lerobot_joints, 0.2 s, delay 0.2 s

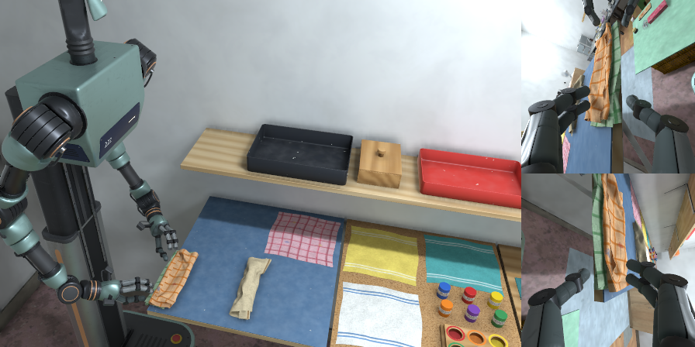R joints -42 -1 72 130 -42 -140, 177 -110 804, 75 51 -42, 50 0 87, 51, tips 0 -35 146, 12 34 147, -12 33 147. L joints -35 2 63 121 -56 -134, 175 90 802, 63 -71 -32, -46 -1 -89, 51, tips 0 35 146, 12 -33 147, -12 -33 146. Torso joints 901. Base. Camera 754 -1015 1975, -18 80 -56, 97 23 2
{"right_j1.pos": -42.5, "right_j2.pos": -1.0, "right_j3.pos": 71.7, "right_j4.pos": 130.1, "right_j5.pos": -42.5, "right_j6.pos": -139.7, "right_grip.pos": 41, "right_thumb_x.pos": 0.0, "right_thumb_y.pos": -34.9, "right_thumb_z.pos": 145.9, "right_index_x.pos": 11.5, "right_index_y.pos": 33.6, "right_index_z.pos": 146.7, "right_middle_x.pos": -11.5, "right_middle_y.pos": 33.2, "right_middle_z.pos": 146.8, "left_j1.pos": -35.2, "left_j2.pos": 2.1, "left_j3.pos": 62.7, "left_j4.pos": 121.4, "left_j5.pos": -55.7, "left_j6.pos": -133.7, "left_grip.pos": 40, "left_thumb_x.pos": 0.0, "left_thumb_y.pos": 34.6, "left_thumb_z.pos": 145.6, "left_index_x.pos": 11.5, "left_index_y.pos": -33.4, "left_index_z.pos": 146.6, "left_middle_x.pos": -11.5, "left_middle_y.pos": -33.3, "left_middle_z.pos": 146.4, "t1.pos": 900.8, "forward.pos": 0.0, "left.pos": 0.0, "turn_left.pos": 0.0}

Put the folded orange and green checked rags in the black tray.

{"right_j1.pos": -40.4, "right_j2.pos": -1.1, "right_j3.pos": 68.9, "right_j4.pos": 131.5, "right_j5.pos": -43.8, "right_j6.pos": -141.6, "right_grip.pos": 47, "right_thumb_x.pos": 0.0, "right_thumb_y.pos": -39.2, "right_thumb_z.pos": 145.9, "right_index_x.pos": 11.5, "right_index_y.pos": 38.8, "right_index_z.pos": 146.7, "right_middle_x.pos": -11.5, "right_middle_y.pos": 38.4, "right_middle_z.pos": 146.8, "left_j1.pos": -34.2, "left_j2.pos": 1.9, "left_j3.pos": 62.3, "left_j4.pos": 120.9, "left_j5.pos": -55.0, "left_j6.pos": -133.5, "left_grip.pos": 47, "left_thumb_x.pos": 0.0, "left_thumb_y.pos": 38.6, "left_thumb_z.pos": 145.6, "left_index_x.pos": 11.5, "left_index_y.pos": -38.7, "left_index_z.pos": 146.6, "left_middle_x.pos": -11.5, "left_middle_y.pos": -38.6, "left_middle_z.pos": 146.4, "t1.pos": 900.9, "forward.pos": 0.0, "left.pos": 0.0, "turn_left.pos": 0.0}
